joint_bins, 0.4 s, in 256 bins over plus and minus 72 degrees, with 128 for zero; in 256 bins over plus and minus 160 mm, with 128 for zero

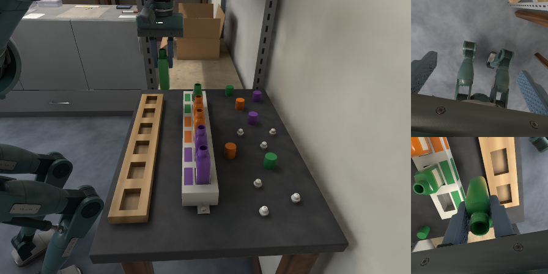R joints -22 128 23 99 -55 82 -26, 423 -371 167, -1 0 -100, -73 68 1, 28. L joints 151 25 -120 86 -38 97 -130, 398 124 319, 0 0 -100, 0 -100 0, 110. Torso joints 251. Base. Camera 16 -906 420, 59 54 -60, 69 -72 3

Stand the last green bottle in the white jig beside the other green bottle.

103 143 137 85 137 134 106 50 128 128 128 128 128 128 128 255 128 128 128 128
